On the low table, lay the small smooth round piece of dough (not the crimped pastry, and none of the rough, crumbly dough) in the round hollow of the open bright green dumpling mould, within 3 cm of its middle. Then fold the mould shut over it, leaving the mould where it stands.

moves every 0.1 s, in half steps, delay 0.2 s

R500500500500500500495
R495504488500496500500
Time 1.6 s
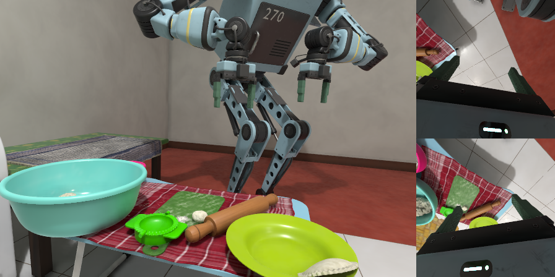C509 R522506441500600500588500548110e451436469 L594500476500600500588500548110e662450512

R486512471500488500488
R476520450500480500500
R470526431500472500490
R464528421500468500500
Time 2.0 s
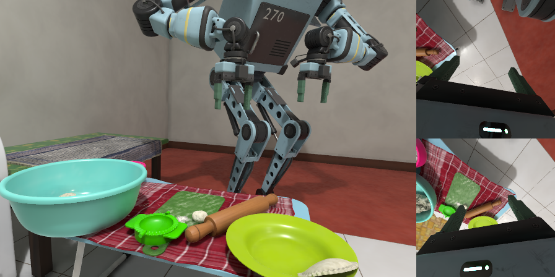C509 R519509435500600501584500555095e451434467 L594500476500600500588500548110e662450512

R463530417500466500490
R461532412498466500500
R459532412498466500490
R459532412498466500500
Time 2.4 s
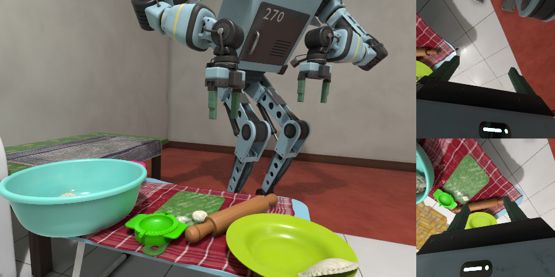C509 R511515418500600501568499573075e453432460 L594500476500600500588500548110e662450513

R461532414498466500492
R462532421500466502500
R466526427500470502497
R473522440498476500500
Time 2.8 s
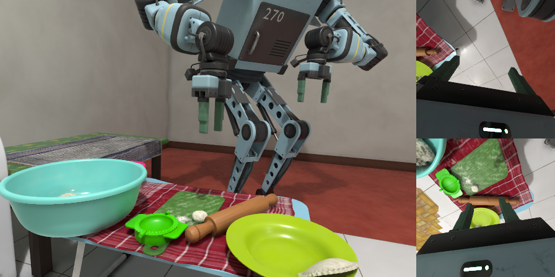C509 R503522400500600501547500588057e458434453 L594500476500600500588500548110e662450512

R480516456498482500500
R488510475500488500500
hold
R498500498
